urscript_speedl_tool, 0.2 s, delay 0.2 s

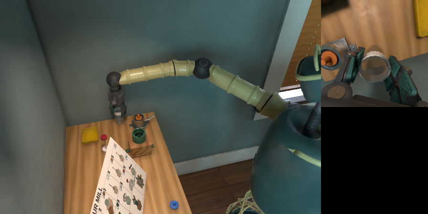R -253 999 1163, -1 100 0, -94 -1 33, 53. Base. Camera 1099, 0 64 77, 100 0 0

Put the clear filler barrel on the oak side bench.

speedl(in_tool([-0.001, 0.000, 0.012, 0.00, 0.00, 0.00]), a=5)
rq_move(156)
set_base([0.000, 0.000, 0.00])
